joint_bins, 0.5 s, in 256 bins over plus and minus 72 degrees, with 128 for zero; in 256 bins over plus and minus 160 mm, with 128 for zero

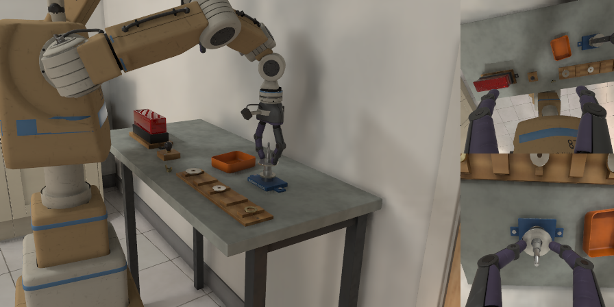R joints 114 7 -131 64 -65 35 50, 503 -207 78, 0 0 -100, -12 99 0, 37, tips 0 -26 146, 0 27 147. L joints 156 -14 -143 65 -50 83 -101, 401 81 345, 0 0 -100, 0 -100 0, 126, tips 0 75 146, 0 -74 147. Torso joints 444. Base. Camera -38 -1162 437, 39 87 -31, 91 -41 1

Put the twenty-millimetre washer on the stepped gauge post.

126 128 132 126 124 125 125 45 128 128 128 128 128 128 128 128 128 128 128 128 128 255 128 128 128 128 128 128 128 128 128 128
